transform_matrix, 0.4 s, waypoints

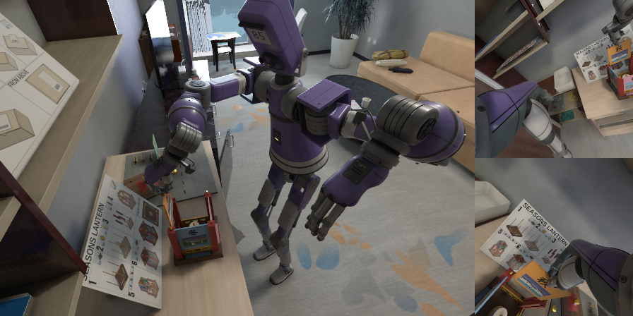R 561 82 308, -6 -15 -99, 95 -31 -1, 0, tips 14 39 125, 21 54 125, 4 54 125, -10 40 66. L 300 500 463, 0 0 -100, -100 0 0, 96, tips 15 12 123, 21 -106 124, 4 -106 125, -13 -107 122. Base. Camera 626 695 893, -37 -68 -63, -86 51 -4
right matrix: 0.301 0.952 -0.061 0.561 0.940 -0.307 -0.151 0.082 -0.162 -0.012 -0.987 0.308; gripper: 0.000; thumb: 0.014 0.039 0.125; index: 0.021 0.054 0.125; middle: 0.004 0.054 0.125; ring: -0.010 0.040 0.066
left matrix: -0.001 -1.000 0.002 0.300 -1.000 0.001 0.002 0.500 -0.002 -0.002 -1.000 0.463; gripper: 0.096; thumb: 0.015 0.012 0.123; index: 0.021 -0.106 0.124; middle: 0.004 -0.106 0.125; ring: -0.013 -0.107 0.122
base: 0.000 0.000 0.000

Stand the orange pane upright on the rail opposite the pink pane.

right matrix: 0.301 0.952 -0.061 0.561 0.940 -0.307 -0.151 0.083 -0.162 -0.012 -0.987 0.242; thumb: 0.015 0.046 0.123; index: 0.021 0.050 0.124; middle: 0.004 0.051 0.124
